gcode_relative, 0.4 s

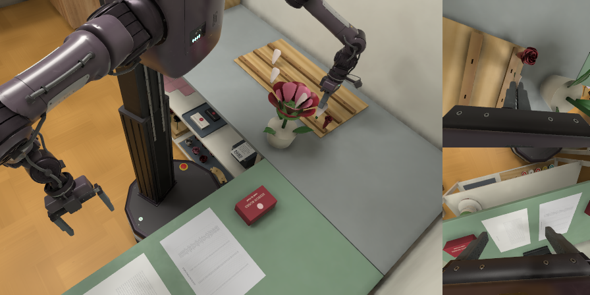R 70 -450 959, 42 0 -91, 42 89 19, 110. L 449 453 860, -1 -30 -95, -13 -95 30, 2. Base. Camera 510 -612 1822, -25 54 -81, 85 52 8

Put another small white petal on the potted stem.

T1 G91 G1 X0.1 Y0.3 Z0.1
T2 G91 G1 X-7.1 Y-10.8 Z54.4 A0.4 B-0.1 C2.4 S0.0
